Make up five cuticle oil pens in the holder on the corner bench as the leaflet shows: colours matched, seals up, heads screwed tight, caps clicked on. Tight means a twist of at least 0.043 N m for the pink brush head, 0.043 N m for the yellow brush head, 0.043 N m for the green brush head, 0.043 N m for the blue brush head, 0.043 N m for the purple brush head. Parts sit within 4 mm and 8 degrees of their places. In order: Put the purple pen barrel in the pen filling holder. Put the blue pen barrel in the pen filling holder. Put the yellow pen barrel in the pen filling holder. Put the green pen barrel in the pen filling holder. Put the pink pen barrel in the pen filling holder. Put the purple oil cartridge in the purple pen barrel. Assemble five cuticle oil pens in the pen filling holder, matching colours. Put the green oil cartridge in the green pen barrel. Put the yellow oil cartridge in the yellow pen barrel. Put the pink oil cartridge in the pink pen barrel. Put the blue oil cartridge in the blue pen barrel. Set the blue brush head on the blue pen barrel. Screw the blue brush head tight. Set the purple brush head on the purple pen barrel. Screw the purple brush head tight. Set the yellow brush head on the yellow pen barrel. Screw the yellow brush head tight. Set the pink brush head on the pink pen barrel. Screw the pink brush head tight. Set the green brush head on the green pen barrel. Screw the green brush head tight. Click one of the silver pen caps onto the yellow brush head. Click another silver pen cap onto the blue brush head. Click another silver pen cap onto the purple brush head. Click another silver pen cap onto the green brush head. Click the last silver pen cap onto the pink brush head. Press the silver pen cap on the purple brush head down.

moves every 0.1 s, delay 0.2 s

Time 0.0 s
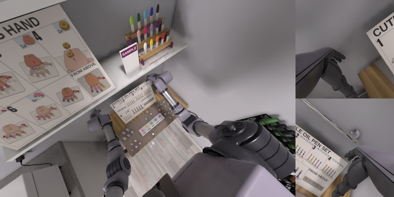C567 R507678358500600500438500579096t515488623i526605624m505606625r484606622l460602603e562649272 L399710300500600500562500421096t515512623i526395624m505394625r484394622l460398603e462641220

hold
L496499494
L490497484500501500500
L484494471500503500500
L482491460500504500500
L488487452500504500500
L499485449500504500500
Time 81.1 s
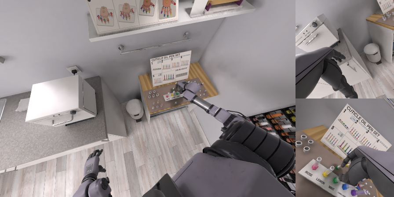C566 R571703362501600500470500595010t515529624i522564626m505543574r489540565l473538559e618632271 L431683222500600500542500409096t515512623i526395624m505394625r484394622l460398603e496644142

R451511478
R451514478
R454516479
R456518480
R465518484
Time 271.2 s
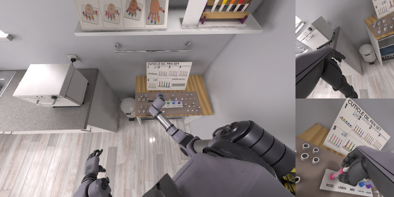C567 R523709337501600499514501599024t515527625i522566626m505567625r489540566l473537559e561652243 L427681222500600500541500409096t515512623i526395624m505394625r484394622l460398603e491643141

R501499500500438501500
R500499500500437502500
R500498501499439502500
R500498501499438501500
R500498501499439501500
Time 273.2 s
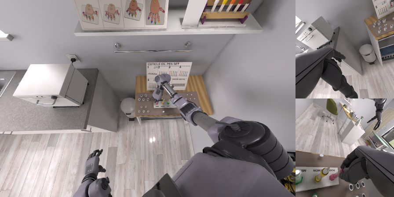C567 R523708337500600500449500414011t514534624i521558626m505561625r489541563l473537557e562641289 L427681222500600500541500409096t515512623i526395624m505394625r484394622l460398603e491643141

R501501500500542500500t502514496m500493497r500501497l500500498
R500501500501555500500t503516495i499492497m500493497l500501498
R500500499501561500500t503517494r500501497l500501498
R500500498500561501500l500501498
R499500499501562502500m500492497r500501498l500501498
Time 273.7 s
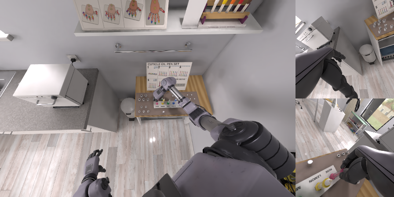C567 R523708337501600500409501458010t514534624i521557625m505560625r488541559l473538554e578643280 L427681222500600500541500409096t515512623i526395624m505394625r484394622l460398603e491643141

R499500499501562501500
R499500499501563501500
R499500500502562500500
R499500500502561499500
R499500500501563499500
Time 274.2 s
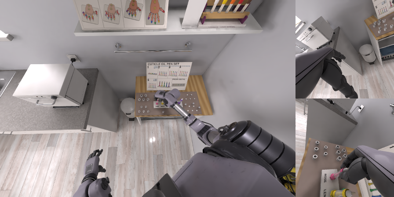C567 R523709337500600498422501563010t515534624i521558625m505560625r488543556l472539551e584649255 L427681222500600500541500409096t515512623i526395624m505394625r484394622l460398603e491643141

R499500500501562499500
R499500501501561499500
R499500501501561499500
R499500501501561498500
R499500500500563498500
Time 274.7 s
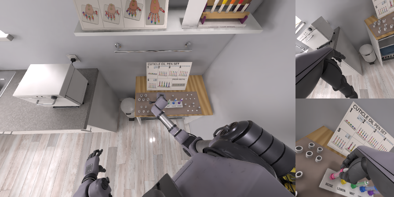C567 R523709337499600499523501597010t515534624i521558625m505560625r488543556l472539551e560652244 L427681222500600500541500409096t515512623i526395624m505394625r484394622l460398603e491643142

R499500500499561499500t502514496i499493498m500493497l500501500
R500500500499555499500t501506499i500497499m500497499
R501500501499543498500t500499500i500501500m500501500l500499500
R500499500499526499500l500499500
R500499499499511499500i500501500m500501500
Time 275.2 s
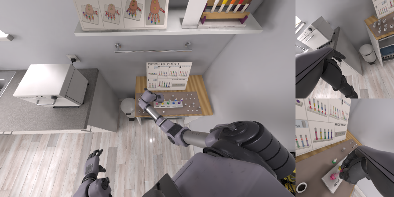C567 R523709337499600501596501527011t515534624i521558626m505560625r488543556l472540551e540648261 L427681222500600500541500409096t515512623i526395624m505394625r484394622l460398603e491643141

Rt500500499i500501500m500501500
R500500500t500498500i500502500m500502500
R500500501500500500500t500494500i501508500m500506500r500499502l500500502
Rm500505500r500499505l500499505
R500500500500494500500t500497500i500505500m500502500r500499505
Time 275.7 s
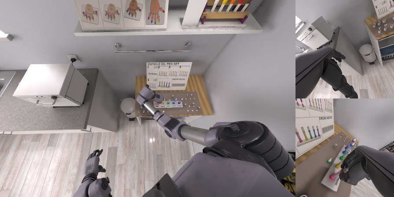C567 R523708337500600500600500503015t514532624i522560626m505563625r488543556l473539551e537646267 L427681222500600500541500409096t515512623i526395624m505394625r484394622l460398603e491643141

R500500500500480500500i500501500r500499506l500499505
R500501499500464500500r500499505
R500501498500451500500r500499504l500500503
R500500498500442500500
R500500499500439501500l500500501
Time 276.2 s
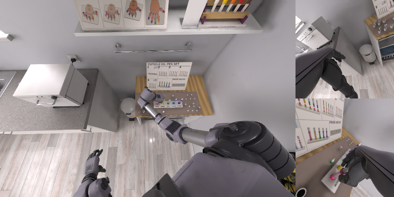C567 R523709338500600500595500530025t514527624i522567626m505567625r489541564l473538558e540648261 L427681222500600500541500409096t515512623i526395624m505394625r484394622l460398603e491643141

R501500500501437501500
R501499500501437501500
R501499499501438501500
R500499500501439501500
R501499500501437501500
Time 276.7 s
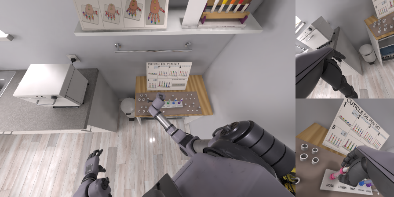C567 R523709337501600499517501599025t514527624i522567626m505566625r489540566l473538559e560652243 L427681222500600500541500409096t515512623i526395624m505394625r484394622l460398603e491643141

R501499501500438501500
R500499501499438501500
R499498501499439502500
R500498500499439502500
R501498500499439501500
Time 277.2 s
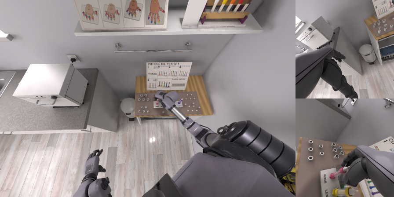C567 R523709337502600500419502558025t514527624i522567626m505566625r489540566l473538559e583649256 L427681222500600500541500409096t515512623i526395624m505394625r484394622l460398603e491643141

R500498501499438501500
R499498502498439501500
R499498501498441500500t501503500i500496500m500497500
R498498500498450500500t501505500i499494500m500495500
R499499499498464500500i499494500m500495500
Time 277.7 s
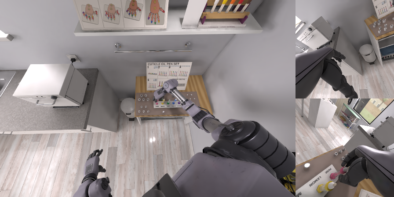C567 R524709337501600501412501452025t514527624i522567626m505566625r489540566l473538559e577643281 L427681222500600500541500409096t515512623i526395624m505394625r484394622l460398603e491643141

R500499499499481499500t500504500i499494500m500495500
Rt500504500i499494500m500495500
Rt500499500i500498500m500495500
Rm500497500
Rt501508498i500495498m500498499
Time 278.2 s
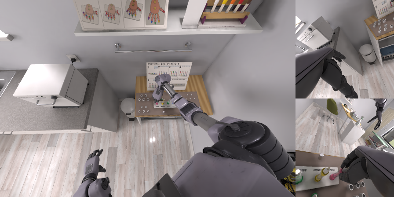C567 R524708337500600500450500413013t515531625i522560626m505559626r489540566l473538559e562641289 L427681222500600500541500409096t515512623i526395624m505394625r484394622l460398603e491643141

R500500500500502500500t501515496i499492498m500497498r500500497l500500497
R500500500500509500500i499492498
R500500500500522500500m500495497r500500497
R501501500500536500500i499491497r500500497l500500498
R501501500500549500500t502514496m500494497l500500498
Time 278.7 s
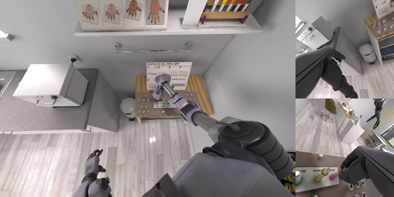C567 R523708337500600500445500416011t515532624i521558626m505558626r489540563l473538557e563641288 L427681222500600500541500409096t515512623i526395624m505394625r484394622l460398603e491643141

R500501500500558501500t502516495i499490496m500494497r500500497l500500498
R500501499501561501500t503517494r500501497l500500498
R500501499501561501500l500501498
R499501499501561501500t503517495r500501498l500501498
R500500499501561501500
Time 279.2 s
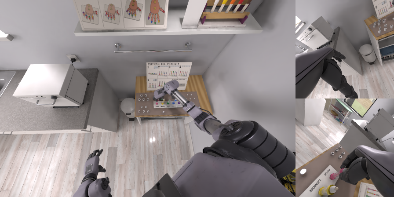C567 R523709337502600499401501490010t514532624i521557626m505558625r489540559l473538554e584644274 L427681222500600500541500409096t515512623i526395624m505394625r484394622l460398603e491643141

R500500499501561500500r500501498l500501498
R499501499501562500500
R498501500502562499500
R499501500502562499500
R499501500501563499500
